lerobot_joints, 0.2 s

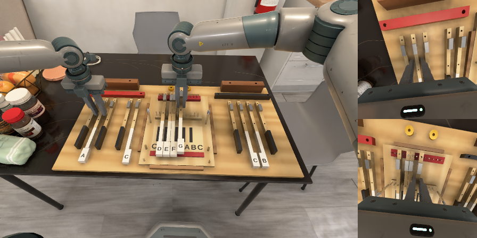R joints 97 13 -104 92 -83 77 -103, 600 12 78, 0 1 -100, 1 -100 -1, 11. L joints 98 55 -110 106 90 -75 51, 578 341 42, 0 0 -100, 1 -100 0, 23. Torso joints 599. Base. Head 2 51. Camera 132 5 567, 62 2 -78, 4 -100 0
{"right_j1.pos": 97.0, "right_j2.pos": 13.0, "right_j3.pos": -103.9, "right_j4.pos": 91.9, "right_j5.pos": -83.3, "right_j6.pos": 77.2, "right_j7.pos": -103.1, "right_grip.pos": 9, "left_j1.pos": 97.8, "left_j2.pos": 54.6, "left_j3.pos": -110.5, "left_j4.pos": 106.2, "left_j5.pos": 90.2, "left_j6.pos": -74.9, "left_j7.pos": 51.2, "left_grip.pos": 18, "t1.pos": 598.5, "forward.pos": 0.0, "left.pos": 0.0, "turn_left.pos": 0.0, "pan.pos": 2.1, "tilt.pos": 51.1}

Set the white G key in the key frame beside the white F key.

{"right_j1.pos": 95.8, "right_j2.pos": 12.9, "right_j3.pos": -104.6, "right_j4.pos": 91.7, "right_j5.pos": -84.5, "right_j6.pos": 76.3, "right_j7.pos": -103.0, "right_grip.pos": 0, "left_j1.pos": 96.7, "left_j2.pos": 54.5, "left_j3.pos": -110.7, "left_j4.pos": 106.0, "left_j5.pos": 89.3, "left_j6.pos": -74.0, "left_j7.pos": 51.3, "left_grip.pos": 18, "t1.pos": 598.5, "forward.pos": 0.0, "left.pos": 0.0, "turn_left.pos": 0.0, "pan.pos": 2.0, "tilt.pos": 51.1}
